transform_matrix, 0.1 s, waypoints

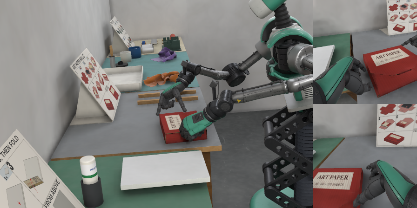R 552 172 45, -12 65 -75, 99 7 -10, 71, tips 15 -12 123, 15 104 124, 6 44 75, -10 40 66, -21 39 59. L 435 397 34, 15 -52 -84, -96 -29 1, 24, tips 15 -20 125, 15 -74 126, 6 -44 74, -10 -40 66, -21 -39 60. Base. Camera 236 1759 618, 22 -92 -31, -98 -20 -8
right matrix: 0.015 0.993 -0.121 0.552 0.759 0.068 0.648 0.172 0.651 -0.101 -0.752 0.045; gripper: 0.071; thumb: 0.015 -0.012 0.123; index: 0.015 0.104 0.124; middle: 0.006 0.044 0.075; ring: -0.010 0.040 0.066; little: -0.021 0.039 0.059
left matrix: 0.244 -0.958 0.149 0.435 -0.803 -0.286 -0.523 0.397 0.543 0.008 -0.839 0.034; gripper: 0.024; thumb: 0.015 -0.020 0.125; index: 0.015 -0.074 0.126; middle: 0.006 -0.044 0.074; ring: -0.010 -0.040 0.066; little: -0.021 -0.039 0.060
base: 0.000 0.000 0.000

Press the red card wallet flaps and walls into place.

right matrix: 0.019 0.994 -0.110 0.553 0.757 0.057 0.650 0.171 0.653 -0.096 -0.752 0.037; index: 0.015 0.105 0.124; middle: 0.006 0.043 0.076; little: -0.022 0.038 0.060
left matrix: 0.244 -0.958 0.149 0.435 -0.804 -0.286 -0.522 0.397 0.543 0.007 -0.840 0.034; gripper: 0.025; thumb: 0.015 -0.019 0.125; index: 0.015 -0.074 0.125
